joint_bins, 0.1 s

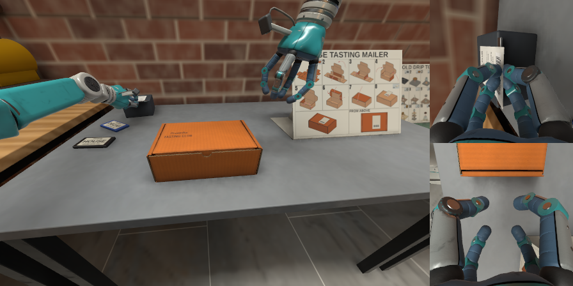R joints 72 45 -55 88 91 -89 94, 508 -148 960, -2 26 -97, 78 -60 -18, 43, tips 0 -29 123, 28 0 123, 0 28 123, -28 0 123. L joints 50 21 -1 41 40 -27 34, 773 343 863, 89 -12 -43, -35 -79 -50, 5, tips 0 8 123, 7 0 123, 0 -10 122, -6 0 123. Torso joints 432. Base. Head 0 33. Camera 166 0 1045, 84 0 -54, 0 -100 0

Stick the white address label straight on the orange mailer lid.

128 129 128 130 128 128 129 89 128 128 128 128 128 128 128 128 128 128 128 128 117 127 130 152 113 117 143 0 128 128 128 128 128 128 128 128 128 128 128 128 128 128 128 128 128 128
